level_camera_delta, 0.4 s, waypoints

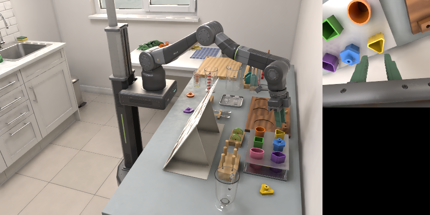R 470 685 1013, 17 97 -16, 66 1 75, 31. Base. Camera 1685, -3 50 87, 100 6 0

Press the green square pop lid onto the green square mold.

R550512640507511504500 B500500500
